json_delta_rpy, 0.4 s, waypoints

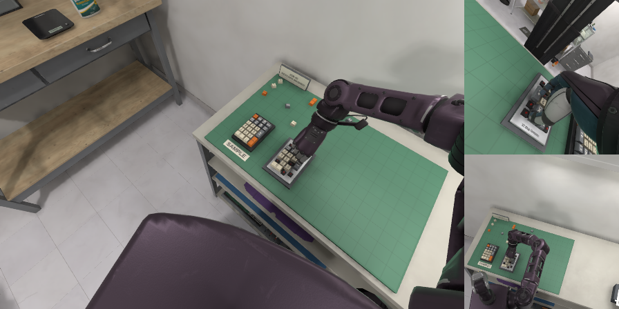R 447 -61 60, 11 -3 -99, -96 27 -12, 26, tips 12 13 104, 12 66 105, 6 37 63, -9 34 55, -19 34 49. Base. Camera 109 25 587, 42 20 -89, 42 -91 0

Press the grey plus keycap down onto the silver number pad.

{"arm": {"position": {"x": -1.2, "y": 0.3, "z": -11.7}, "thumb": {"thumb_x": 0.1, "thumb_y": -0.2, "thumb_z": 0.0}, "index": {"index_x": 0.0, "index_y": 0.1, "index_z": 0.0}, "middle": {"middle_x": 0.0, "middle_y": 0.0, "middle_z": 0.1}, "ring": {"ring_x": 0.0, "ring_y": -0.1, "ring_z": 0.0}, "little": {"little_x": 0.2, "little_y": 0.0, "little_z": -0.2}}, "base": {"forward": 0.1, "left": 0.0, "turn_left": 0.0}}
